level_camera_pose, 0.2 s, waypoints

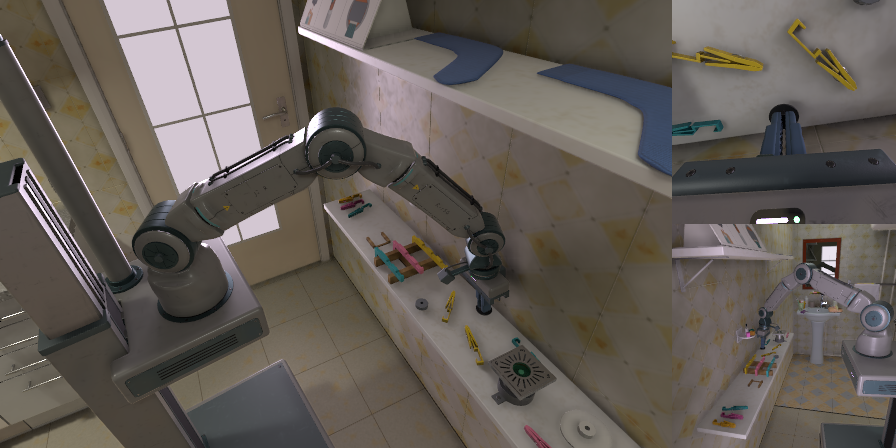R 270 733 640, 14 99 6, -33 -1 94, 4. Base. Camera 768, -6 59 81, 99 10 0
R568683410514599506467499594004 B500500500

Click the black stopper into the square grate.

R568675408514599506467499594000
